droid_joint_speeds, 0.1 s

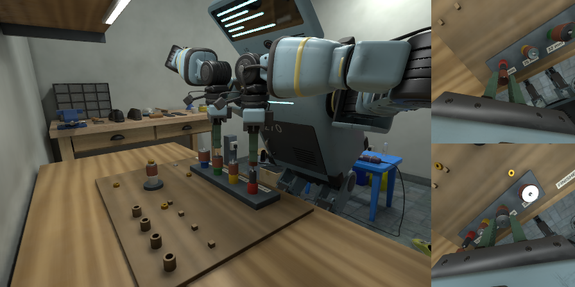R joints 149 16 -104 112 -67 77 116, 402 -22 136, 1 -2 -100, -46 -89 1, 29. L joints 133 40 -88 124 103 -93 39, 400 140 135, 0 0 -100, -71 -70 0, 22. Torso joints 350. Base. Camera 780 526 308, -55 -80 -25, -82 57 -3

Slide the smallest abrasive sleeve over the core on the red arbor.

[-0.04, -0.01, -0.04, 0.02, -0.05, -0.04, 0.02, 0.79, 0.00, 0.00, 0.00, 0.00, 0.00, 0.00, 0.00, 0.85, 0.000, 0.000, 0.000, 0.00]
